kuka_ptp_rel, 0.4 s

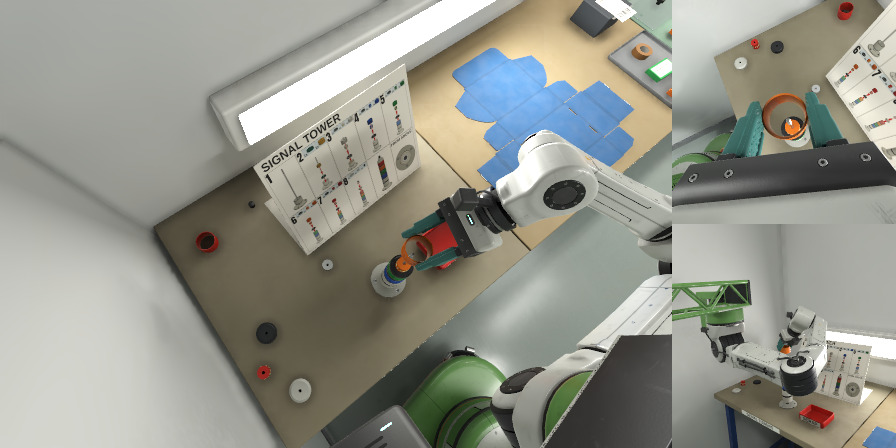R joints 106 85 -76 131 -55 69 -43, 603 -77 308, 30 64 -71, 91 -42 0, 49. Torso joints 354. Base. Camera 602 138 860, 22 -25 -94, -70 -72 2

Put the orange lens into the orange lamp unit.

PTP_REL {A1 1.31, A2 -4.08, A3 -5.54, A4 0.92, A5 -5.66, A6 -0.74, A7 -1.97}
GRIP(45.3)
